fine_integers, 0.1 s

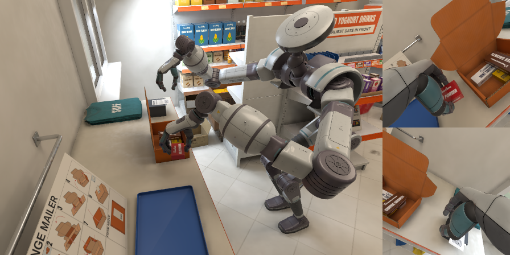R 771 -268 1015, 0 8 -100, 100 0 0, 30, tips 22 33 153, 30 83 155, 6 83 155. L 812 202 926, 7 -2 -100, -98 18 -7, 50, tips 21 -20 153, 29 -91 154, 6 -91 154. Base. Camera 916 999 1509, -18 -84 -52, -97 23 -3
77131,-26761,101462,-21768,-21793,-860,2980,2165,3313,15312,2967,8335,15501,575,8331,15472,81199,20160,92550,-19794,23852,-910,5015,2109,-2036,15320,2946,-9099,15448,573,-9084,15422,0,0,0

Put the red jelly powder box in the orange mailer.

77128,-26799,101478,-21742,-21820,-873,3071,2182,3299,15313,2966,8358,15506,575,8353,15480,81003,13824,92606,-20814,22943,-885,3527,2221,-2940,15237,2924,-8445,15354,588,-8726,15332,2,14,4
